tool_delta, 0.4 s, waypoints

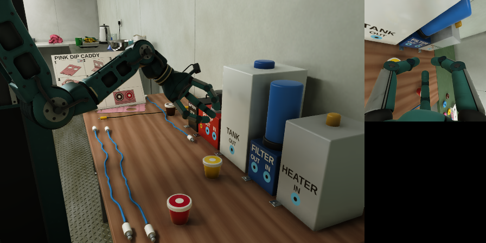R 74 249 744, 75 53 -40, -17 -42 -89, 30, tips 0 -23 153, 20 12 153, -20 11 152. Base. Camera 450, 0 35 94, 100 0 0

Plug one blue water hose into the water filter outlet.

R478487516499500500500i500500500m500500500 B500500500
